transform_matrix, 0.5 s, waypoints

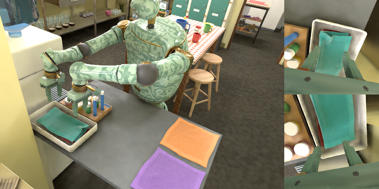R 642 -73 150, 6 3 -100, 94 35 6, 50. L 582 93 151, 7 2 -100, 93 36 7, 50. Base. Camera 880 819 816, -56 -59 -58, -78 62 11
right matrix: -0.350 0.935 0.056 0.642 0.937 0.349 0.032 -0.073 0.010 0.063 -0.998 0.150; gripper: 0.050
left matrix: -0.359 0.931 0.070 0.582 0.933 0.358 0.022 0.093 -0.005 0.073 -0.997 0.151; gripper: 0.050
base: 0.000 0.000 0.000

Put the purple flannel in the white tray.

right matrix: -0.350 0.935 0.056 0.642 0.937 0.349 0.032 -0.073 0.010 0.063 -0.998 0.149
left matrix: -0.359 0.931 0.070 0.582 0.933 0.358 0.022 0.092 -0.005 0.073 -0.997 0.151
base: -0.009 0.027 0.091
